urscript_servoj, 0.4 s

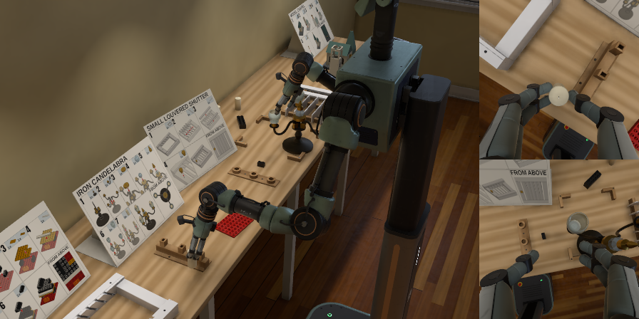R joints 8 25 115 19 -101 104, 508 -348 277, 36 -9 -93, -11 -99 6, 62, tips 0 -40 146, 12 39 147, -12 39 147. L joints -3 28 96 18 -77 124, 467 426 119, 27 16 -95, 50 -86 0, 23, tips 0 21 145, 12 -18 147, -12 -19 147. Torso joints 871. Base. Camera -362 1670 1424, 39 -74 -54, -88 -47 0
servoj([0.1393, 0.4328, 2.0151, 0.3348, -1.7596, 1.8222]) # right
rq_move(130) # right
set_thumb([0.000, -0.040, 0.146]) # right
set_index([0.012, 0.039, 0.147]) # right
set_middle([-0.012, 0.039, 0.147]) # right
servoj([-0.0514, 0.4971, 1.6711, 0.3225, -1.3413, 2.1624]) # left
rq_move(209) # left
set_thumb([0.000, 0.021, 0.145]) # left
set_index([0.012, -0.018, 0.147]) # left
set_middle([-0.012, -0.019, 0.147]) # left
set_torso([0.871])
set_base([0.000, 0.000, 0.0000])

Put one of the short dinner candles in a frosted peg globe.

servoj([0.1401, 0.4320, 2.0138, 0.3340, -1.7594, 1.8213]) # right
rq_move(128) # right
servoj([-0.0892, 0.6363, 1.9754, 0.4468, -1.5523, 2.2480]) # left
rq_move(240) # left
set_thumb([0.000, 0.013, 0.142]) # left
set_index([0.012, -0.012, 0.145]) # left
set_middle([-0.012, -0.013, 0.145]) # left
set_base([0.000, 0.000, 0.0002])
